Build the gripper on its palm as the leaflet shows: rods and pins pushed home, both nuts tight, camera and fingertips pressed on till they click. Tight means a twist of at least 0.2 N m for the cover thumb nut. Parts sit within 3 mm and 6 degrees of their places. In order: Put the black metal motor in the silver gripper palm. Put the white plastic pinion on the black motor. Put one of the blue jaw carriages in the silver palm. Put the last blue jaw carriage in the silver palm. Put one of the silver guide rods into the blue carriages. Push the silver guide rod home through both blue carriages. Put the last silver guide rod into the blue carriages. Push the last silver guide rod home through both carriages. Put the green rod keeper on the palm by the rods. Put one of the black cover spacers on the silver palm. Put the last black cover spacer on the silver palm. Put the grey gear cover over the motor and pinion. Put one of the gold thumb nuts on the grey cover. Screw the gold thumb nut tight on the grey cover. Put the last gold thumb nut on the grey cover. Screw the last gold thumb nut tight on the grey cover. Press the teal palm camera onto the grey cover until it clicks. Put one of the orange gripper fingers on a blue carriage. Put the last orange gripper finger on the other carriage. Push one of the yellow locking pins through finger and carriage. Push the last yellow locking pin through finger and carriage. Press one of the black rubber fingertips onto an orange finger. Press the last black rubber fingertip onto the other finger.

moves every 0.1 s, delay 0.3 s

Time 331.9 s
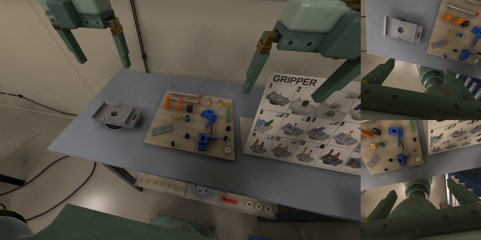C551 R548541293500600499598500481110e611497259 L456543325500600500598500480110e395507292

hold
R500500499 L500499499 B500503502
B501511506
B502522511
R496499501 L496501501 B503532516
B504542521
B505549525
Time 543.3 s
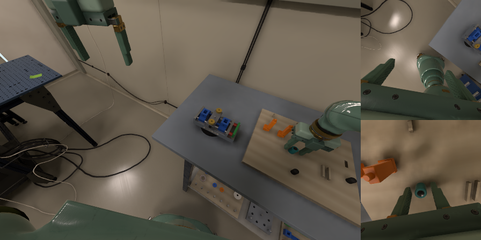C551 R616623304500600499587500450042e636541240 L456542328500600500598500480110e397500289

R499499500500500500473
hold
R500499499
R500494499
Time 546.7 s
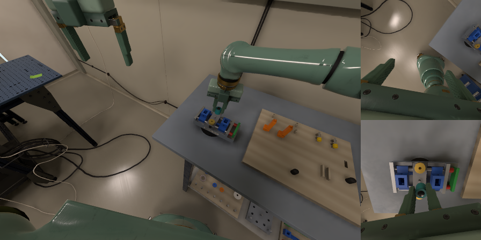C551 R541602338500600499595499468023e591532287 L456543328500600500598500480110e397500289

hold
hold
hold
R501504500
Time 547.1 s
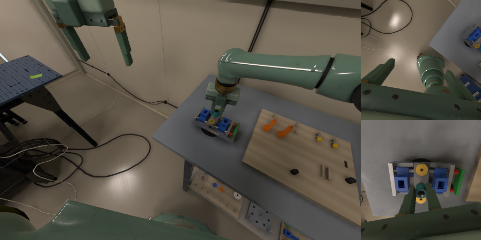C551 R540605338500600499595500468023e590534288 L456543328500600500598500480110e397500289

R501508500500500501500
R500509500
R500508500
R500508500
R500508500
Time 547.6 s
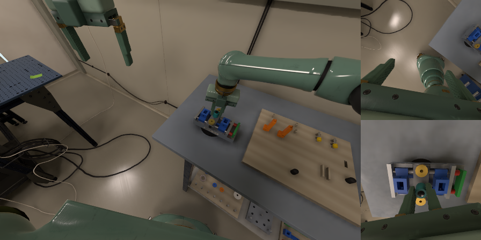C551 R541607338499600499595501467023e590535288 L456543328500600500598500480110e397500289

R500506499
hold
R500505499
hold
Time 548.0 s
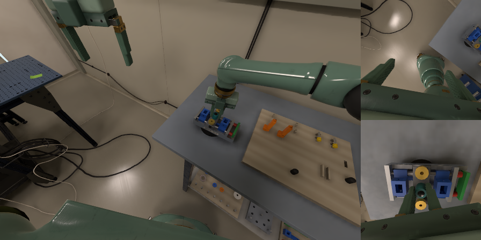C551 R541610339499600499595500468023e590537288 L456543328500600500598500480110e397500290

hold
R500504499
R500502499
R500499499
R500498499
R500497499
hold
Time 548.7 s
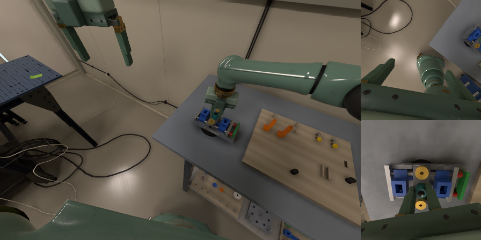C551 R541610338499600499595500468023e590537288 L456543328500600500598500480110e397500289

hold
R500497499500500500514
R500497499500500500508
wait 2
R500496500
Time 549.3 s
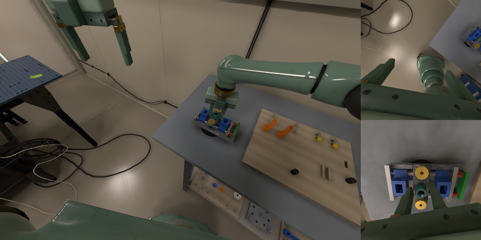C551 R541609338500600499595500468036e590537288 L456543328500600500598500480110e397500289

R500489500
R502480499
R505474498500501500500
R516473496500502500500
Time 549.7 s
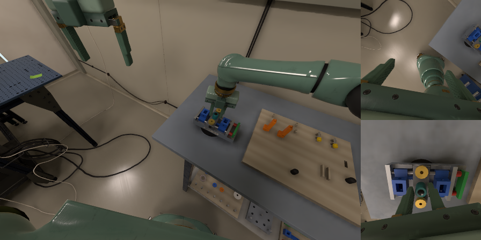C551 R540608338499600499595500468031e590536288 L456543328500600500598500480110e397500289

R532476493499504500500
R545482491499505500500
R551489489500505500500
R552496488500505500500
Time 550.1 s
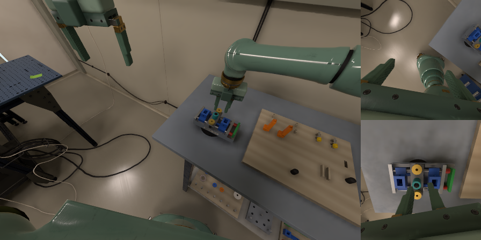C551 R545598337499600500594500466031e593531286 L456543328500600500598500480110e397500289

R551499489499505500500
R552500489499505500500
R552500489500504499500
R553501489500504499500
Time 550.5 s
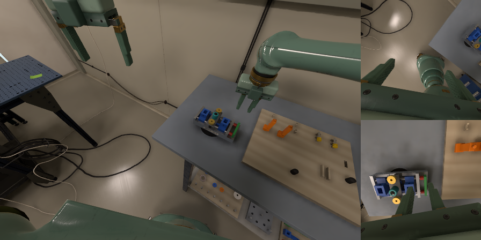C551 R566594333499600500591501459031e608527277 L456543328500600500598500480110e397500289

R552501489500505500500
R551502489500505500500
R552504489500505499500
R548509490499505499500
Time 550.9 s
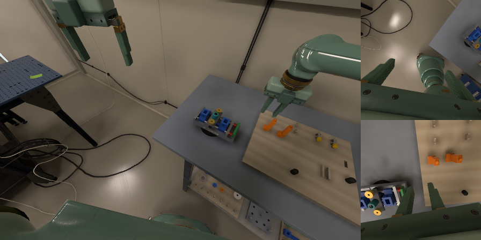C551 R589594329499600500588501453031e620529266 L456543328500600500598500480110e397500289

R540515491499505500500
R527518494
R512517497
R502513499
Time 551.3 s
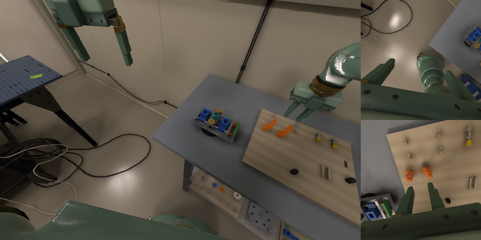C551 R610597324499600499584500446031e628532256 L456543328500600500598500480110e397500289

R499506500
hold
hold
hold
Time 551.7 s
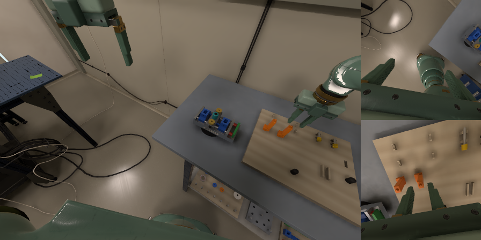C551 R615603323499600499583500445031e629535254 L456543328500600500598500480110e397500289

R500506499501501499500
R500513499
R499519499e499505502
R499522500
R499522500
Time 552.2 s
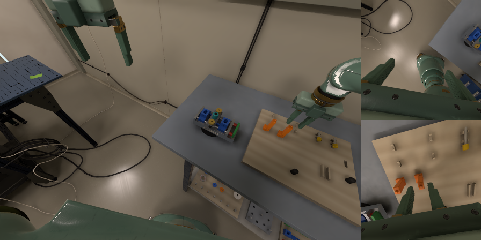C551 R615606323500600500583500444031e630536254 L456543328500600500598500480110e397500289

R500520499
R500516499
R501511499
R500506500
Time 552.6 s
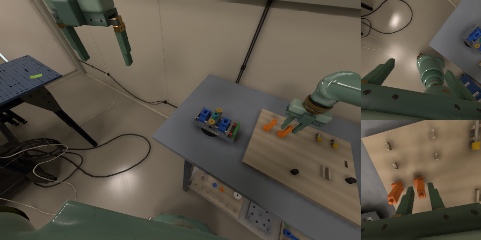C551 R614615323500600499583500444031e629539255 L456543328500600500598500480110e397500289

hold
hold
R500499499500500500469
hold
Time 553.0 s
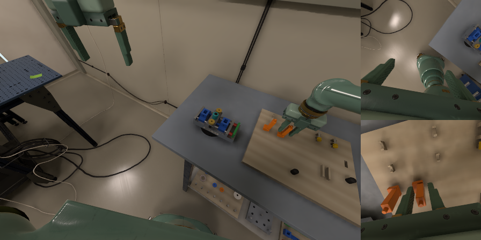C551 R614619323500600500583500444031e628541255 L456543328500600500598500480110e397500289

hold
hold
R500498500
R500493500
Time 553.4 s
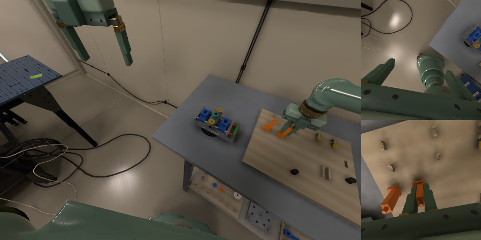C551 R614619323500600500583500444013e628542256 L456543328500600500598500480110e397500289

R500487499
R499482499
R499482499
R500488500
hold
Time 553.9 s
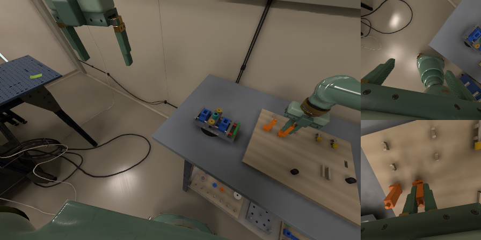C551 R614616323500600500583500444013e629540255 L456543328500600500598500480110e397500289

hold
hold
R500491499
R498480499
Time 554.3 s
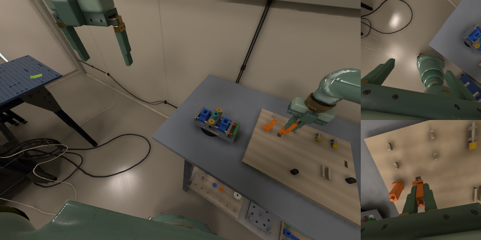C551 R614612323500600500583500444013e629538254 L456543328500600500598500480110e397500289

R491467498
R481459496
R468464492
R456474491e495481505
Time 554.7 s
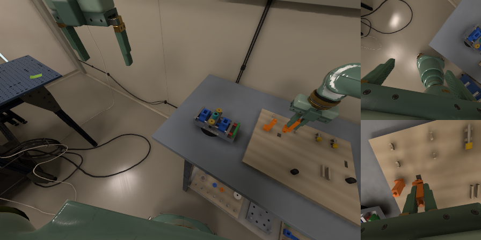C551 R614608323500600500583500444013e629537254 L456543328500600500598500480110e397500289

R448484494
R445490499
R445494506
R446495511
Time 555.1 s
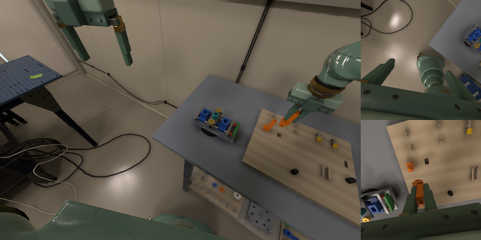C551 R599593320500600500583500444013e629529254 L456543328500600500598500480110e397500289

R447496516
R448496519
R448497522
R449497523
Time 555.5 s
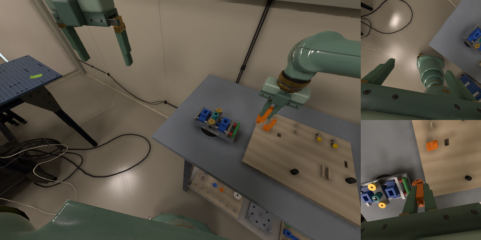C551 R576591323500600499583499444013e620525265 L456543328500600500598500480110e397500289

R450498524
R450499524
R453503523
R457507521
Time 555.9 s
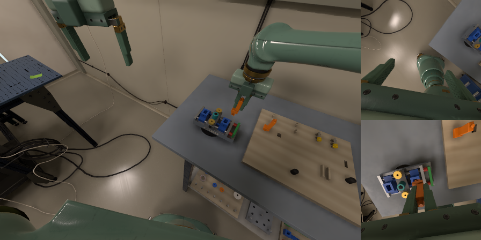C551 R554589333500600499583499444013e604523279 L456543328500600500598500480110e397500289

R469512515
R484514508
R495514503
R500512501
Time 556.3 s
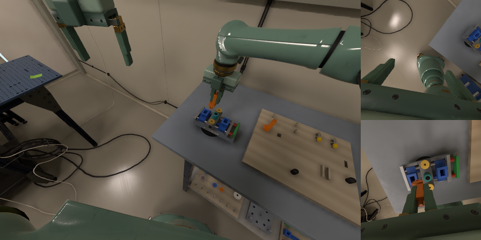C551 R537591341500600498583499444013e585525289 L456543328500600500598500480110e397500289

R500507500
hold
hold
hold
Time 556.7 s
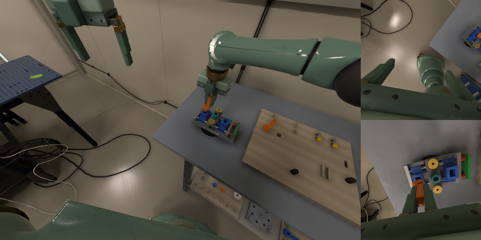C551 R532597344500600499583500444013e580530290 L456543328500600500598500480110e397500289

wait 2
R501503500500499500500
R501507500
R501508499
R500507499
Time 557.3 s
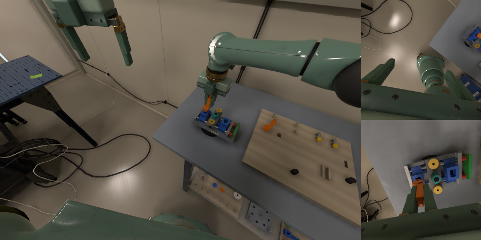C551 R532598344500600499583500444013e580530290 L456543328500600500598500480110e397500289

R500506500
R500507500
R500508499
R500508499
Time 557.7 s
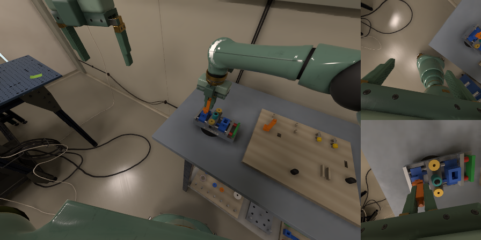C551 R532601344500600499583500445013e580532291 L456543328500600500598500480110e397500289

R500506499
hold
hold
R500502500
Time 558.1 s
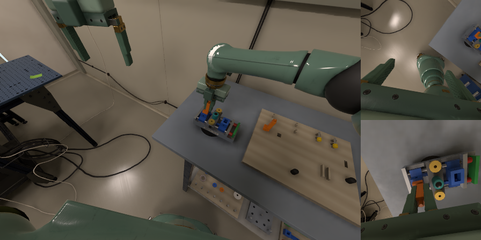C551 R532605344500600499583500445013e580534291 L456543328500600500598500480110e397500289

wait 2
R500501500
R501500500500500500515
R501500500500500500508
R500500499
hold
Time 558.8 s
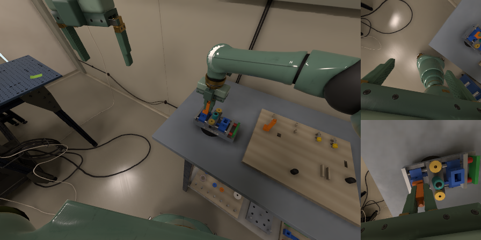C551 R532605344500600499583500445013e580534291 L456543328500600500598500480110e397500289

R500497499
R500491500
R500483500
R500473499
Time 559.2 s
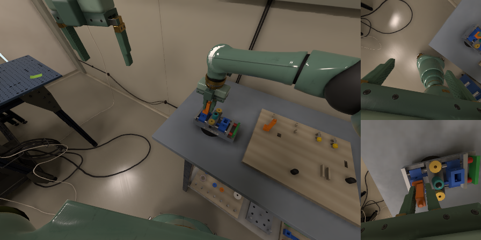C551 R533605344500600499583500445021e580534291 L456543328500600500598500480110e397500289

R500466499
R502456499
R507449498
R518450496
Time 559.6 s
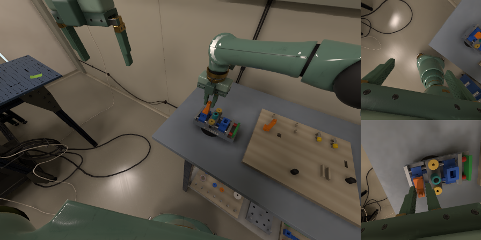C551 R533596344500600500584500445021e580530290 L456543328500600500598500480110e397500289

R529458494500500500511
R542477492
R551495491
R554511490
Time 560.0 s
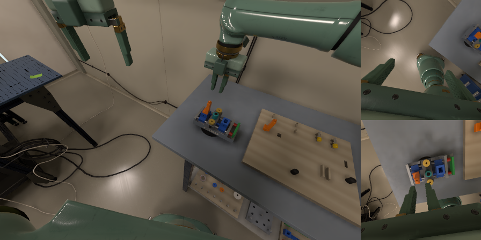C551 R538576343500600500583500445021e583519288 L456543328500600500598500480110e397500289

R553519490
R551522490
R551522490
R551522490
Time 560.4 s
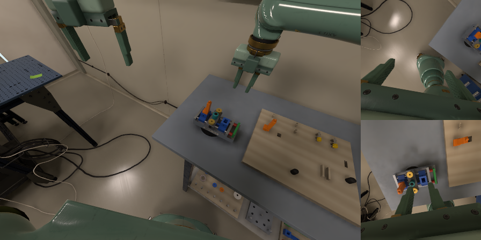C551 R558575339499600500584501445032e599518281 L456543328500600500598500480110e397500289

R551523490e526512480
R550524491
R548526492
R541528492
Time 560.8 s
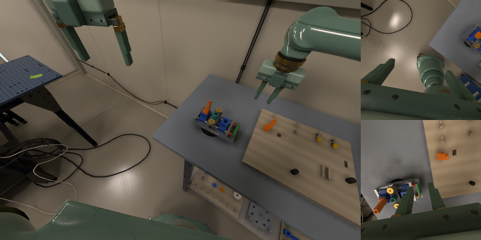C551 R580585335499600500584501445032e613524272 L456543328500600500598500480110e397500289

R532530493
R518526496
R506520499
R501510500
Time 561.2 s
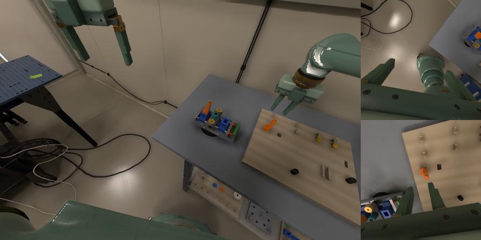C551 R599596332499600500583501445032e622531264 L456542328500600500598500480110e397500289

R499502500500501500500
hold
hold
hold
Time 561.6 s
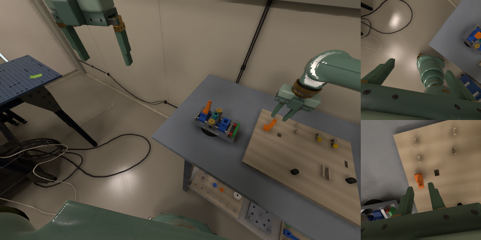C551 R602604331499600500583500445032e623535263 L456543328500600500598500480110e397500289

R500506500
R500514499
R500520499
R499521499
R499522499
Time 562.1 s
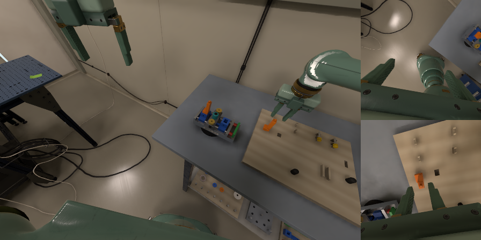C551 R602604332499600500583500444032e623536263 L456542328500600500598500480110e397500289

R500520500
R500516500
R500511500
R500506499
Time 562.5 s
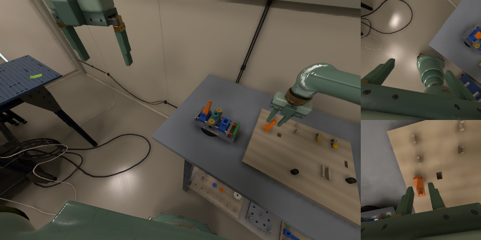C551 R602614331499600499583500444032e622540264 L456542328500600500598500480110e397500289

hold
hold
R500499500500499500468
hold
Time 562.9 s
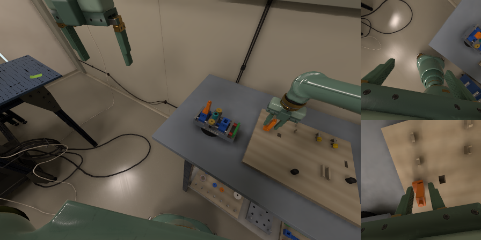C551 R602619331499600499583500444032e622543265 L456542328500600500598500480110e397500289

hold
hold
R500499499
R500493499
